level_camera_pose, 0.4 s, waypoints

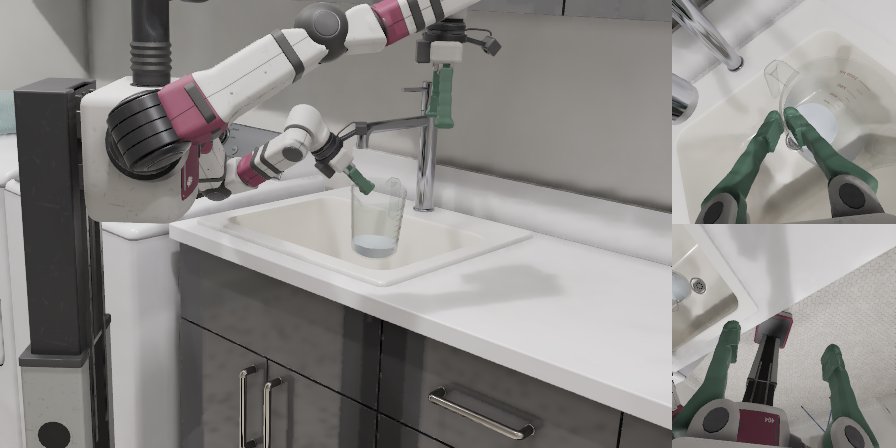R 178 206 1410, 0 100 0, 1 0 -100, 100. L 79 426 1827, 65 68 33, 40 6 -91, 3. Camera 1487, 1 27 96, 100 -3 0
R544551603500600500501500400100 L520607707565568533540506409003

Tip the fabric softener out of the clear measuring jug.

R545551602500600500501500400100 L513606716565557550537533413000
